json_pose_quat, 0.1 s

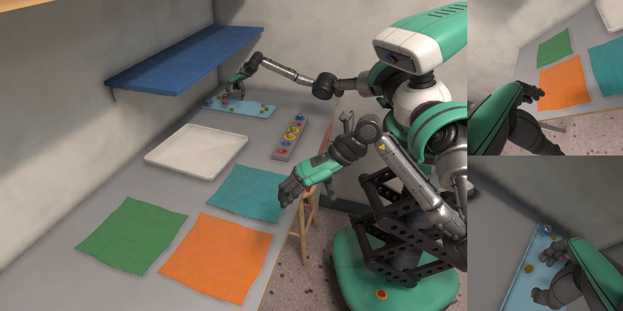R 682 -543 82, 0 1 -100, 89 -46 -1, 45, tips 15 17 124, 24 77 125, 7 77 125, -10 41 66, -22 39 60. L 473 365 223, 0 0 -100, -100 0 0, 96, tips 15 12 123, 21 -106 124, 4 -106 125, -12 -107 122, -28 -104 102. Base. Camera 601 972 760, 6 -83 -56, -100 -4 -5
{"right": {"position": [0.682, -0.543, 0.082], "rotation": [0.006, -0.855, -0.519, -0.004], "gripper": 0.045, "thumb": [0.015, 0.017, 0.124], "index": [0.024, 0.077, 0.125], "middle": [0.007, 0.077, 0.125], "ring": [-0.010, 0.041, 0.066], "little": [-0.022, 0.039, 0.060]}, "left": {"position": [0.473, 0.365, 0.223], "rotation": [0.000, 0.707, -0.707, 0.000], "gripper": 0.096, "thumb": [0.015, 0.012, 0.123], "index": [0.021, -0.106, 0.124], "middle": [0.004, -0.106, 0.125], "ring": [-0.012, -0.107, 0.122], "little": [-0.028, -0.104, 0.102]}, "base": [0.000, 0.000, 0.000]}

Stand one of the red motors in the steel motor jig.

{"right": {"position": [0.696, -0.548, 0.081], "rotation": [0.000, -0.864, -0.504, -0.005], "thumb": [0.015, 0.016, 0.124], "index": [0.024, 0.076, 0.125], "little": [-0.021, 0.039, 0.060]}}
